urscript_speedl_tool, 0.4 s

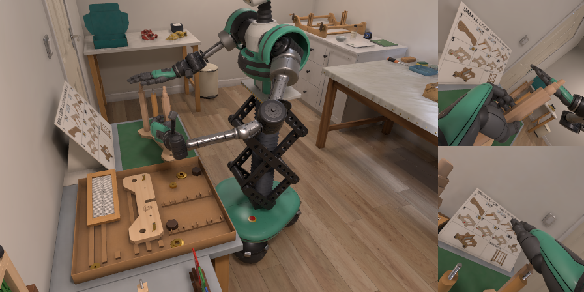R -282 513 1196, -46 88 -8, -87 -47 -15, 29, tips 56 104 74, 27 143 97, 5 153 102, -18 145 98, -39 121 88. L -200 547 1044, 18 9 98, 98 -4 -18, 24, tips 15 -27 124, 21 -66 126, 4 -66 125, -13 -65 122, -28 -62 109. Base. Camera 750, 0 54 84, 100 0 0

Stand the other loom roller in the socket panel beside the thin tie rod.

speedl(in_tool([0.000, 0.000, 0.000, 0.00, 0.00, 0.00]), a=5) # right
rq_move(177) # right
set_thumb([0.000, 0.000, 0.000]) # right
set_index([0.000, 0.000, 0.000]) # right
set_middle([0.000, 0.000, 0.000]) # right
set_ring([0.000, 0.000, 0.000]) # right
set_little([0.000, 0.000, 0.000]) # right
speedl(in_tool([-0.095, -0.026, 0.032, -0.01, 0.15, 0.08]), a=5) # left
rq_move(230) # left
set_thumb([0.000, 0.000, 0.000]) # left
set_index([0.000, 0.000, 0.000]) # left
set_middle([0.000, 0.000, 0.000]) # left
set_ring([0.000, 0.000, 0.000]) # left
set_little([0.000, 0.000, 0.000]) # left
set_base([0.000, 0.000, 0.000])
